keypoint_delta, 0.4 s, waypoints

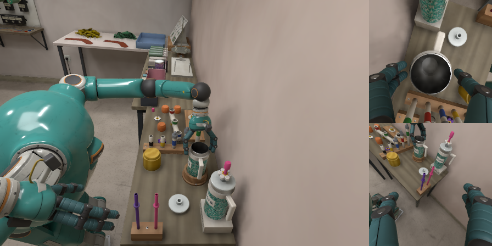R -164 413 266, 61 67 43, 72 -25 -65, 126, tips 0 -75 146, 12 74 147, -12 74 147. L 111 563 623, 8 95 -30, -96 -1 -29, 94, tips 0 56 145, 12 -55 147, -12 -55 146. Base. Camera 718, 5 57 82, 100 -9 0

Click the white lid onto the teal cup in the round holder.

R500500500 L495468507497500497504500503t500501500i500499500m500499500 B500500500
